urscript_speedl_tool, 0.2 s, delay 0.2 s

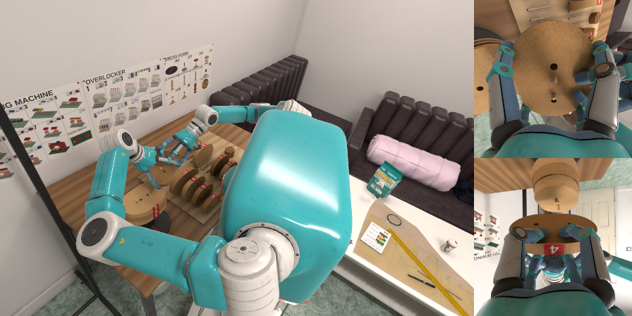R -167 629 689, -57 57 -59, 22 -59 -78, 27, tips 0 -20 122, 22 0 122, 0 20 122, -20 0 122. L -190 650 662, 42 80 43, -10 -43 90, 126, tips 0 74 122, 73 0 123, 0 -71 123, -71 0 123. Base. Camera 917, 9 65 76, 99 -13 0

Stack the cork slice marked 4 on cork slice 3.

speedl(in_tool([0.002, 0.000, -0.011, 0.00, 0.00, 0.00]), a=5) # right
rq_move(200) # right
set_thumb([0.000, -0.092, 0.046]) # right
set_index([0.135, 0.000, 0.080]) # right
set_middle([-0.003, 0.133, 0.085]) # right
set_ring([-0.133, 0.000, 0.080]) # right
speedl(in_tool([0.000, 0.000, 0.000, 0.00, 0.00, 0.00]), a=5) # left
rq_move(30) # left
set_thumb([0.000, 0.000, 0.000]) # left
set_index([0.000, 0.000, 0.000]) # left
set_middle([-0.005, 0.000, 0.001]) # left
set_ring([-0.005, 0.000, 0.005]) # left
set_base([0.000, 0.000, 0.00])
